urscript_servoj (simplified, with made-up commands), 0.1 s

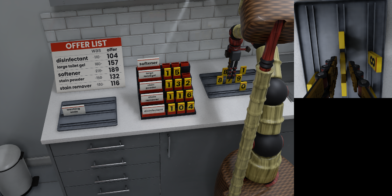R joints 26 19 23 77 0 60 -96, 605 -281 78, 1 0 -100, 94 -35 1, 26. Torso joints 150. Base. Camera -540 814 1142, 70 -33 -63, -45 -89 -3
servoj([0.4584, 0.3244, 0.4062, 1.3449, 0.0048, 1.0555, -1.6723])
rq_move(205)
set_torso([0.150])
set_base([0.000, 0.000, 0.0000])

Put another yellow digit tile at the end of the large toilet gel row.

servoj([0.4590, 0.3324, 0.4200, 1.3526, 0.0051, 1.0237, -1.6731])
